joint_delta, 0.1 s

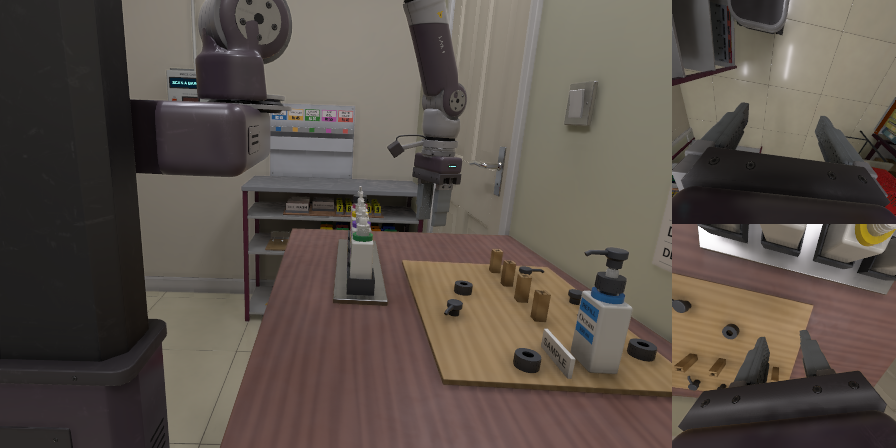R joints 60 30 42 84 3 24 7, 254 -518 122, 1 1 -100, 94 35 2, 44. L joints 9 27 4 109 0 40 -9, 442 245 273, 0 0 -100, 0 100 0, 94. Torso joints 842. Base. Camera -554 -312 310, 97 -2 -25, -1 -100 4

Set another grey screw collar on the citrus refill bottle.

R590533511481479472200500 L500500500500499500501500 B500500500
